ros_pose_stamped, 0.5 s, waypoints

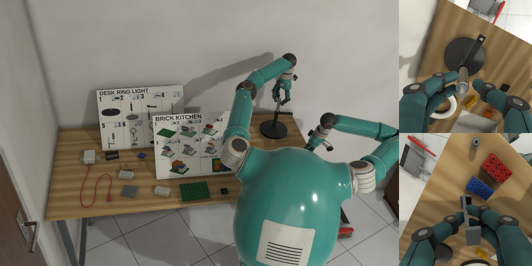R 379 -81 109, 9 18 -98, -86 51 2, 0, tips 0 -8 145, 12 8 146, -12 8 146. L 636 81 201, -1 0 -100, -73 -68 0, 21, tips 0 19 145, 12 -19 147, -12 -19 147. Base. Camera -1043 156 1416, 73 15 -67, 22 -97 3
right_pose: {position: {x: 0.3794, y: -0.0812, z: 0.1089}, orientation: {x: -0.494, y: 0.864, z: 0.058, w: 0.083}}
right_gripper: {position: 0.0000}
right_thumb: {thumb_x: 0.0000, thumb_y: -0.0076, thumb_z: 0.1450}
right_index: {index_x: 0.0115, index_y: 0.0079, index_z: 0.1457}
right_middle: {middle_x: -0.0115, middle_y: 0.0081, middle_z: 0.1456}
left_pose: {position: {x: 0.6356, y: 0.0809, z: 0.2010}, orientation: {x: -0.917, y: 0.400, z: 0.005, w: 0.000}}
left_gripper: {position: 0.0207}
left_thumb: {thumb_x: 0.0000, thumb_y: 0.0191, thumb_z: 0.1453}
left_index: {index_x: 0.0115, index_y: -0.0186, index_z: 0.1466}
left_middle: {middle_x: -0.0115, middle_y: -0.0189, middle_z: 0.1470}
base: {forward: 0.0000, left: 0.0000, turn_left: 0.000}

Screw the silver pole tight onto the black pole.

right_pose: {position: {x: 0.3793, y: -0.0812, z: 0.1093}, orientation: {x: -0.494, y: 0.863, z: 0.055, w: 0.088}}
right_thumb: {thumb_x: 0.0000, thumb_y: 0.0183, thumb_z: 0.1291}
right_index: {index_x: 0.0115, index_y: -0.0169, index_z: 0.1317}
right_middle: {middle_x: -0.0115, middle_y: -0.0155, middle_z: 0.1319}
left_pose: {position: {x: 0.6378, y: 0.0807, z: 0.2009}, orientation: {x: -0.991, y: -0.135, z: 0.003, w: 0.002}}
left_gripper: {position: 0.0180}
left_thumb: {thumb_x: 0.0000, thumb_y: 0.0166, thumb_z: 0.1453}
left_index: {index_x: 0.0115, index_y: -0.0156, index_z: 0.1466}
left_middle: {middle_x: -0.0115, middle_y: -0.0149, middle_z: 0.1470}
base: {forward: -0.0008, left: -0.0001, turn_left: 0.000}
